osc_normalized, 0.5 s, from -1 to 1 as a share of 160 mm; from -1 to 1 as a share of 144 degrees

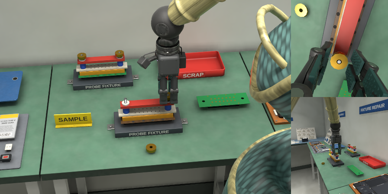R 648 -152 113, 0 0 -100, 85 -52 0, 37. Camera -243 524 963, 66 -44 -61, -57 -82 -3

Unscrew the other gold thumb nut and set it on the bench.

[0.001, 0.000, 0.001, 0.001, 0.002, -0.050, 0.34]
